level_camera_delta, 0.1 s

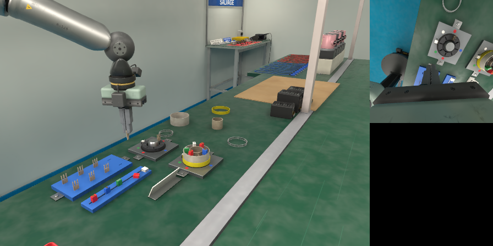R -168 301 712, 0 100 0, 98 0 -19, 1. Base. Camera 386, -1 37 93, 100 1 0

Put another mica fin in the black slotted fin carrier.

R537501536500481500499 B500500500
